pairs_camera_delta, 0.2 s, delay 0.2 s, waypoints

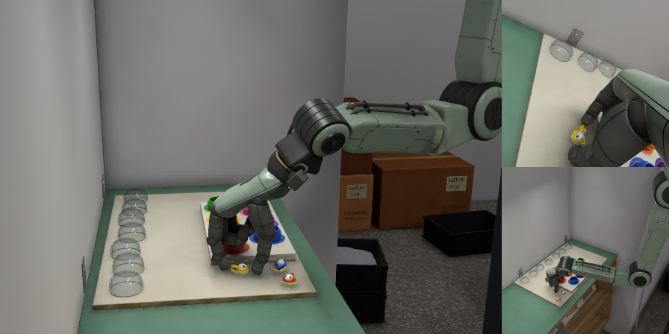R -17 156 1050, 0 96 27, -95 -8 29, 21, tips 19 28 149, 20 84 150, 8 52 90, -13 49 80. Base. Camera 464, 1 -96 -27

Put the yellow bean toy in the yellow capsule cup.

position x=+0 y=+0 z=+0 rotation rx=+0.0 ry=+0.4 rz=+0.0 grip=-9 thumb thumb_x=+0 thumb_y=+6 thumb_z=+0 index index_x=+0 index_y=-7 index_z=+0 middle middle_x=+1 middle_y=+0 middle_z=-1 ring ring_x=+0 ring_y=+0 ring_z=-1 | base forward=+0 left=+0 turn_left=+0.0
